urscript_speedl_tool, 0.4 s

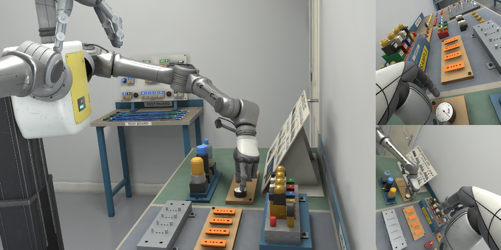R -216 13 856, 0 100 0, 93 0 36, 104, tips 9 -10 133, 25 112 135, 7 113 135, -11 113 131. L 124 478 1144, -18 98 -2, -10 0 99, 31, tips 13 -18 134, 16 -83 135, 7 -47 80, -11 -43 71. Base. Camera 535, -2 24 97, 100 8 0

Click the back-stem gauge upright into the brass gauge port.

speedl(in_tool([0.000, 0.000, 0.000, 0.00, 0.00, 0.00]), a=5) # right
rq_move(0) # right
set_thumb([0.000, 0.000, 0.000]) # right
set_index([0.000, 0.000, 0.000]) # right
set_middle([0.000, 0.000, 0.000]) # right
set_ring([0.000, 0.000, 0.000]) # right
speedl(in_tool([-0.008, 0.002, 0.039, 0.00, 0.00, 0.00]), a=5) # left
rq_move(178) # left
set_thumb([0.000, 0.000, 0.000]) # left
set_index([0.000, 0.000, 0.000]) # left
set_middle([0.000, 0.000, 0.000]) # left
set_ring([0.000, 0.000, 0.000]) # left
set_base([0.000, 0.000, 0.000])
